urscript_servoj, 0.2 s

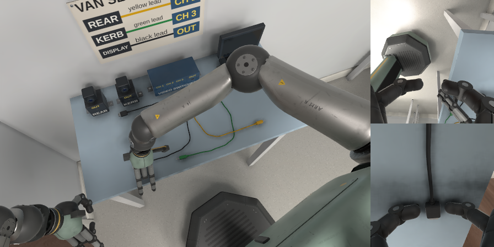R joints 92 -14 -121 72 -46 9 14, 493 196 0, 3 25 -97, -97 22 3, 33, tips 0 -26 127, 23 101 131, 0 25 130, -23 101 131. L joints 117 78 -127 114 -73 14 -70, 400 385 98, -7 -24 -97, 97 -26 -1, 24, tips 0 22 129, 23 -100 131, 0 -20 130, -23 -100 131. Torso joints 720. Base. Camera 224 145 824, 35 -20 -91, -55 -83 -3
servoj([1.6032, -0.2386, -2.1062, 1.2525, -0.7961, 0.1614, 0.2389]) # right
rq_move(188) # right
set_thumb([0.000, -0.026, 0.127]) # right
set_index([0.023, 0.101, 0.131]) # right
set_middle([0.000, 0.025, 0.130]) # right
set_ring([-0.023, 0.101, 0.131]) # right
servoj([2.0389, 1.3608, -2.2189, 1.9893, -1.2819, 0.2516, -1.2202]) # left
rq_move(206) # left
set_thumb([0.000, 0.022, 0.129]) # left
set_index([0.023, -0.100, 0.131]) # left
set_middle([0.000, -0.020, 0.130]) # left
set_ring([-0.023, -0.100, 0.131]) # left
set_torso([0.720])
set_base([0.000, 0.000, 0.0000])

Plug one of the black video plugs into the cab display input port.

servoj([1.5954, -0.2381, -2.1081, 1.2477, -0.7964, 0.1639, 0.2354]) # right
rq_move(216) # right
set_thumb([0.000, -0.018, 0.129]) # right
set_index([0.023, 0.103, 0.129]) # right
set_middle([0.000, 0.017, 0.131]) # right
set_ring([-0.023, 0.103, 0.129]) # right
servoj([2.0400, 1.3591, -2.2182, 1.9871, -1.2839, 0.2543, -1.2207]) # left
rq_move(204) # left
set_thumb([0.000, 0.022, 0.128]) # left
set_index([0.023, -0.103, 0.129]) # left
set_middle([0.000, -0.021, 0.130]) # left
set_ring([-0.023, -0.103, 0.129]) # left
set_torso([0.719])
